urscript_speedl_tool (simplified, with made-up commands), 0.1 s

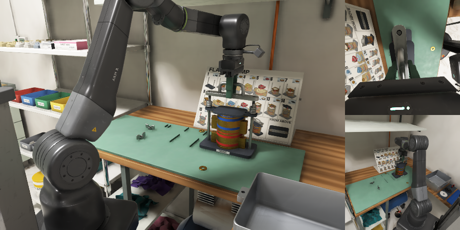R 202 225 863, 0 100 0, -51 0 -86, 30. Base. Camera 448, -1 33 94, 100 2 0

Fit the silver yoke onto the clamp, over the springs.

speedl(in_tool([-0.003, -0.002, 0.057, 0.00, 0.00, 0.00]), a=5)
rq_move(255)
set_base([0.000, 0.000, 0.00])
